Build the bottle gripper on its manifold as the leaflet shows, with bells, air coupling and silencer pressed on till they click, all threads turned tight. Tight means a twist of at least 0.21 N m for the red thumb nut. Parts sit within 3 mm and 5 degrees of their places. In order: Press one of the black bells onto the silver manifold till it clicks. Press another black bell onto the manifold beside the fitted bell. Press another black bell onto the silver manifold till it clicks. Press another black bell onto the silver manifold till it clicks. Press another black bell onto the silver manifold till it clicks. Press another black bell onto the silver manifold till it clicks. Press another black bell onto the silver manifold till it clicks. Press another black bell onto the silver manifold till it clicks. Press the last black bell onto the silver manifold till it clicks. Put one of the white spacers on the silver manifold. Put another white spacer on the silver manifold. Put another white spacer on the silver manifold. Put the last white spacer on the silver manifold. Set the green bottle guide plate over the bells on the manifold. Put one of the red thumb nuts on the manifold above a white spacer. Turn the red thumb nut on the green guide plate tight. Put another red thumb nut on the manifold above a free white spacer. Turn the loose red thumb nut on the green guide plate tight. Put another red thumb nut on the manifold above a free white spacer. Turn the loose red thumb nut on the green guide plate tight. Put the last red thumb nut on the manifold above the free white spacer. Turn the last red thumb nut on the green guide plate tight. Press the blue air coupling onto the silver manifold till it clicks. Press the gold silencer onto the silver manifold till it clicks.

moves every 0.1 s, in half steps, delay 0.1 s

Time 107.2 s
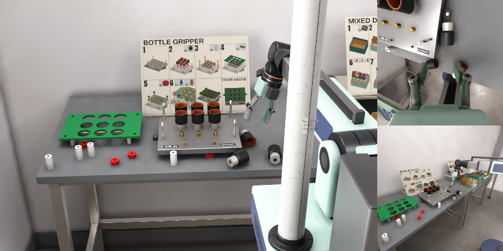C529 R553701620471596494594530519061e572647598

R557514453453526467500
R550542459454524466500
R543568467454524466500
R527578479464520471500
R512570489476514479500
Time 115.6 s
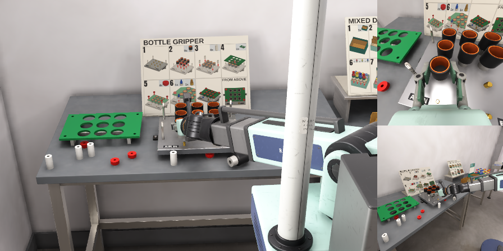C529 R489712633476543587597500526043e517681564

R502500499500500500508
hold
R500502500
R500498500
R502480493
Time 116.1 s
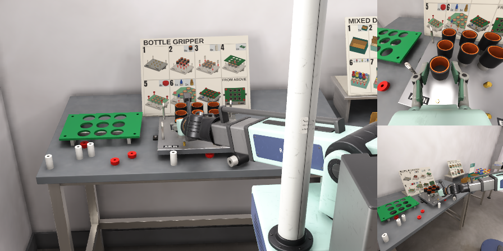C529 R489712633476542587597500526051e517681564

R505458485500498497500
R514432477498494483500
R523420475496490469500
R533440474490484455500
R540474473482480449500
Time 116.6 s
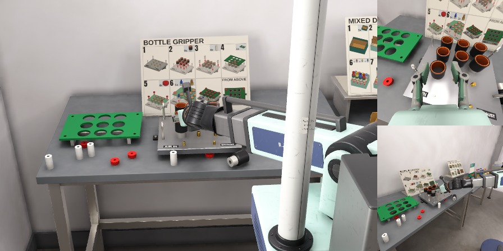C529 R492701629478546586595490530051e519671561

R546504471477476443500
R550518469474472440500
R556526467470464438500
R560528466467458441500
R559530464464450447500
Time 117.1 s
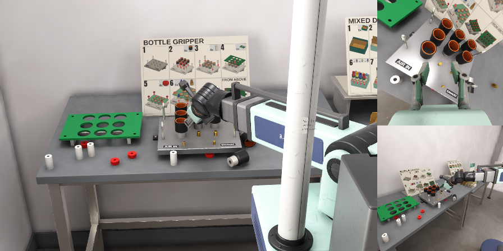C529 R503702622487569571575460552051e524661561

R559528464464444452500
R558526463462440459500
R558526463461436465500
R556526464459434472500
R555524465459432477500
